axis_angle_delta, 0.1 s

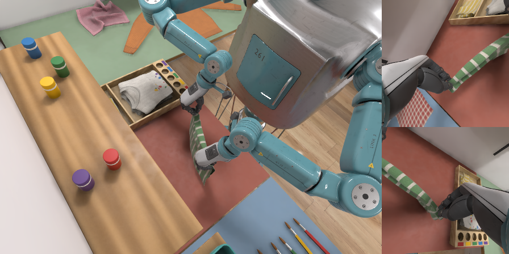R 335 -88 160, -24 12 -96, 87 -41 -27, 0, tips 15 38 125, 22 51 126, 4 51 126. L 425 105 160, -24 10 -96, -87 41 26, 0, tips 16 -39 125, 23 -51 126, 5 -49 124. Base. Camera 715 248 866, -39 -35 -85, -79 61 11

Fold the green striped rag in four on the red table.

right position: 0.5 -0.2 0.1; rotation: -0.74 -0.67 -0.06 0.2; thumb: 0.3 3.2 -1.5; index: -0.3 -1.9 -0.9; middle: 0.1 -1.0 -0.6
left position: 0.6 -0.1 0.0; rotation: -0.68 -0.65 0.33 0.2; gripper: 0.0; thumb: 0.3 -3.0 -1.4; index: -0.4 2.0 -1.0; middle: 0.0 0.6 -0.4
base: 0.0 0.0 0.0
